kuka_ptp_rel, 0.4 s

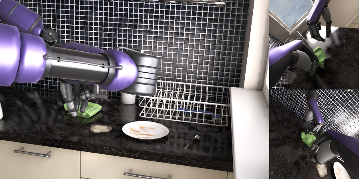R joints 80 0 -97 102 -148 67 -106, 608 283 66, 14 11 -98, 76 63 18, 23, tips 26 57 218, 41 106 219, 11 106 219, -17 71 115, -37 69 105. L joints -51 116 25 106 -38 25 117, 668 471 51, 4 -5 -100, -52 85 -6, 0, tips 26 -68 219, 43 -91 220, 12 -93 220, -17 -71 107, -37 -70 97. Torso joints 507. Camera -12 -1170 614, 52 81 -27, 85 -53 4

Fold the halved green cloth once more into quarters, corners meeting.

R: GRIP(23.1)
L: PTP_REL {A1 5.48, A2 0.58, A3 -4.65, A4 0.76, A5 -1.91, A6 2.39, A7 2.42}
L: SET_ring({ring_x -0.9, ring_y -0.8, ring_z -5.9})
L: SET_little({little_x -0.9, little_y -1.5, little_z -5.2})
